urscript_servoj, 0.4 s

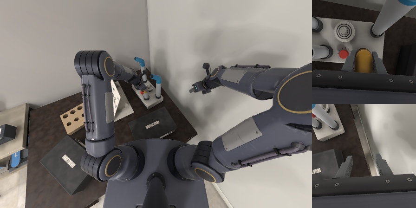R joints -53 16 -66 117 14 31 -41, 450 -247 336, 41 13 -91, 30 -95 0, 53. L joints -18 53 -21 89 33 30 -77, 577 83 187, 24 -34 -91, -82 -57 0, 35. Torso joints 589. Base. Head 0 59. Camera 38 -1 847, 52 0 -86, 0 -100 0
servoj([-0.9226, 0.2766, -1.1433, 2.0501, 0.2437, 0.5330, -0.7125]) # right
rq_move(133) # right
servoj([-0.3162, 0.9204, -0.3635, 1.5524, 0.5678, 0.5168, -1.3503]) # left
rq_move(173) # left
set_torso([0.589])
set_base([0.000, 0.000, 0.0000])
set_head([0.0014, 1.0275])

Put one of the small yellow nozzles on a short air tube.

servoj([-0.9317, 0.2728, -1.1507, 2.0500, 0.2378, 0.5355, -0.7072]) # right
servoj([-0.3194, 0.9138, -0.3645, 1.5613, 0.5666, 0.5107, -1.3416]) # left
rq_move(141) # left
set_base([0.000, 0.000, -0.0003])
